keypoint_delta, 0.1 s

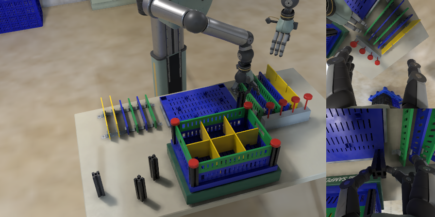R 346 1152 1442, 2 100 -4, 97 -1 25, 23, tips 0 -25 144, 23 78 145, 0 15 146, -23 78 145. L 529 915 1510, 1 100 1, 57 -2 82, 126, tips 0 76 145, 23 -74 147, 0 -74 147, -23 -74 147. Base. Camera 1314, -4 65 76, 100 6 0

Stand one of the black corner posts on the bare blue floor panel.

R501505499514500504484500497t500514496i500500500m500479491r500500500 L500500500500500500500501500 B500500500
